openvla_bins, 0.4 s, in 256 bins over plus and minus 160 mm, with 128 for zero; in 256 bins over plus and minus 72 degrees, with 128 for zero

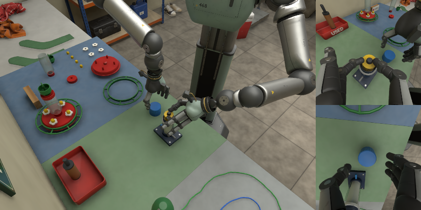R -11 -24 1037, 2 65 76, 64 -60 49, 85, tips 0 -52 145, 23 51 146, 0 50 146, -23 50 146. L 52 35 898, -81 22 54, 22 -74 63, 20, tips 0 20 143, 23 -86 142, 0 -18 145, -23 -86 142. Base. Camera 862, 0 -65 -76

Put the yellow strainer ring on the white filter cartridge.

127 137 136 128 128 128 138 128 137 128 128 121 128 128 121 128 128 121 128 128 119 116 128 128 128 74 128 149 132 128 124 126 128 105 134 128 124 126 128 128 128
